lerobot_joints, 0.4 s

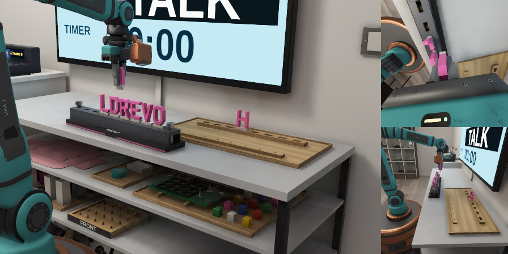R joints -39 -13 115 -1 77 102, 420 284 170, 1 -1 -100, 89 45 0, 14. Base. Camera 14 -1197 416, 40 88 -25, 91 -41 3
{"j1.pos": -38.7, "j2.pos": -12.9, "j3.pos": 115.4, "j4.pos": -0.7, "j5.pos": 77.5, "j6.pos": 102.1, "grip.pos": 12, "forward.pos": 0.0, "left.pos": 0.0, "turn_left.pos": 0.0}

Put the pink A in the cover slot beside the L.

{"j1.pos": -49.1, "j2.pos": -14.1, "j3.pos": 118.1, "j4.pos": -0.2, "j5.pos": 75.9, "j6.pos": 112.9, "grip.pos": 0, "forward.pos": 0.0, "left.pos": 0.1, "turn_left.pos": 0.0}
